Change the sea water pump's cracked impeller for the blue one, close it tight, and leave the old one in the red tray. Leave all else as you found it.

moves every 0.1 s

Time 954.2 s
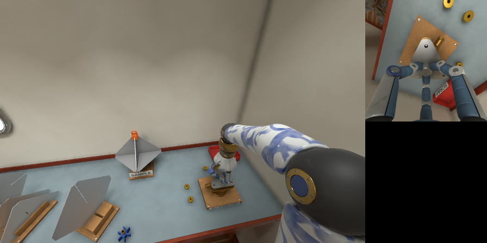C533 R542637349500600500481500598019t500482646i515508646m485509646e546541274

R500489500t500509496i490495495m511493494
Rt500510496i489494495m512492494
hold
R500499500
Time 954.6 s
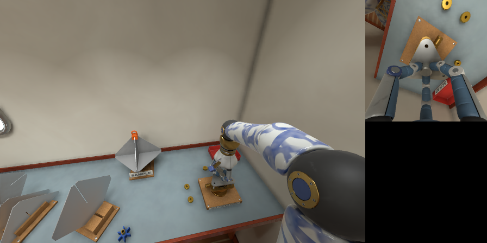C533 R542634349500600500481500598019t500483646i514508646m485509646e546540273

hold
R495497506
R487494515
R479494523
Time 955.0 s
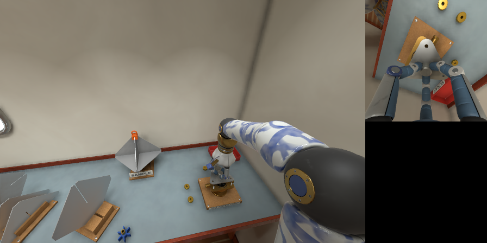C533 R541633351500600500481500598019t500483646i514508646m485509647e546541276

R475496527e504510527
R471498532e503513532
R468499536e497517536
R464500539
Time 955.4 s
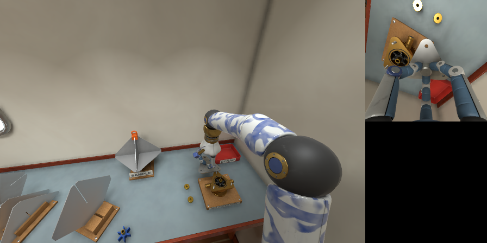C533 R529632364501600500481500598019t500483646i514508646m485509647e546547290

R463500540
R464506539
R466514537
R473527529
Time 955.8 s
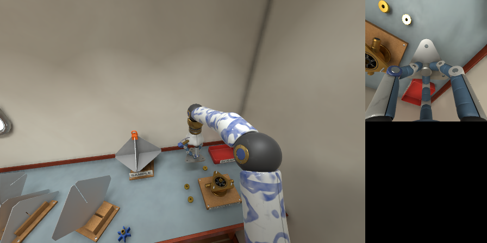C533 R512635382500600499481501598019t500483646i514508646m485509647e539560308

R484542517
R493545508
R498540502
R501530500
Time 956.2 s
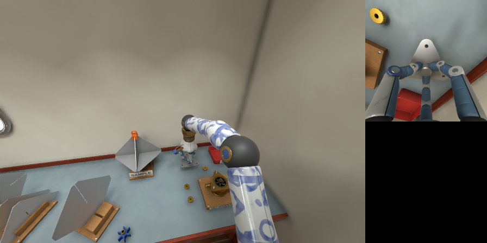C533 R507653387500600500481501598019t500483646i514508646m485509647e536568315

R501521499
R501515499
R500510499
R500504500
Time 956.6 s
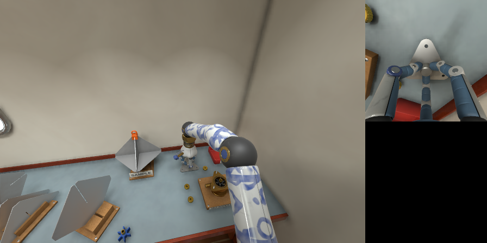C533 R507661387500600500481500598019t500483646i515508646m485509647e536570317

hold
hold
R500501500500499500500t500507497i492496497m508494496
R500501500500498500500t500502499i498499499m503498499
